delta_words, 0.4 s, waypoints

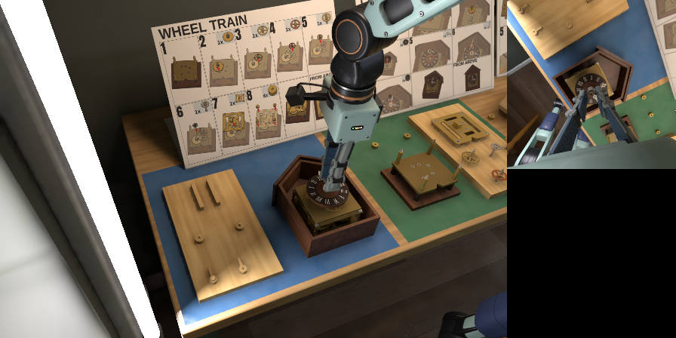R 150 531 506, -1 100 1, -15 -1 99, 21. Camera 1511, 1 72 70, 100 -2 0

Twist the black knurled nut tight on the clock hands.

R right 0 ccw 38
